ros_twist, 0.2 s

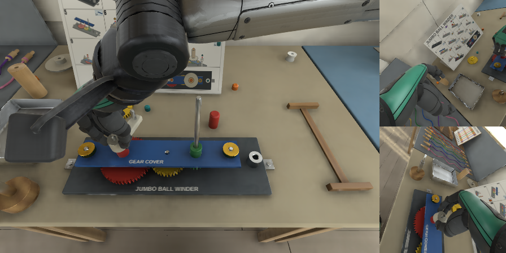R 388 129 101, 0 -1 -100, 41 91 -1, 19, tips 15 29 124, 24 62 125, 7 64 125, -9 40 61, -21 39 55. L 420 443 305, -5 -8 -100, -90 44 1, 70, tips 15 -4 124, 24 -89 125, 6 -89 125, -10 -40 66, -22 -40 59. Base. Head 0 34. Camera 218 0 355, 61 0 -79, 0 -100 0

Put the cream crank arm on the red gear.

right_twist: {linear: {x: 0.001, y: 0.000, z: 0.005}, angular: {x: -0.02, y: -0.01, z: 1.45}}
right_gripper: {position: 0.005}
right_thumb: {thumb_x: 0.000, thumb_y: 0.000, thumb_z: 0.000}
right_index: {index_x: 0.000, index_y: 0.000, index_z: 0.000}
right_middle: {middle_x: 0.000, middle_y: 0.000, middle_z: 0.000}
right_ring: {ring_x: 0.000, ring_y: 0.000, ring_z: 0.000}
right_little: {little_x: 0.004, little_y: 0.005, little_z: -0.004}
left_twist: {linear: {x: 0.000, y: 0.000, z: 0.000}, angular: {x: 0.00, y: 0.00, z: 0.00}}
left_gripper: {position: 0.070}
left_thumb: {thumb_x: 0.000, thumb_y: 0.000, thumb_z: 0.000}
left_index: {index_x: 0.000, index_y: 0.000, index_z: 0.000}
left_middle: {middle_x: 0.000, middle_y: 0.000, middle_z: 0.000}
left_ring: {ring_x: 0.000, ring_y: 0.000, ring_z: 0.000}
left_little: {little_x: 0.000, little_y: 0.000, little_z: 0.000}
cmd_vel: {linear: {x: 0.000, y: 0.000}, angular: {z: 0.00}}
head: {pan: 0.00, tilt: 0.00}
